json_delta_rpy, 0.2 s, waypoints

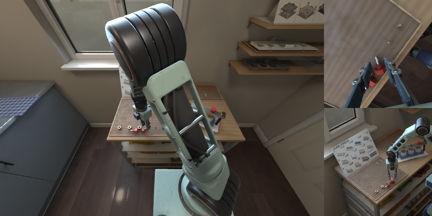R 379 247 941, 0 -1 -100, -68 -74 0, 36. Base. Camera -2 135 1561, 65 0 -76, 1 -100 0

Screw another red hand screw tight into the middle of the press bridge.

{"arm": {"position": {"x": 0.2, "y": -0.3, "z": -30.9}, "rotation": {"roll": 0.1, "pitch": 0.0, "yaw": 0.4}}, "base": {"forward": -0.3, "left": 0.4, "turn_left": 0.0}}
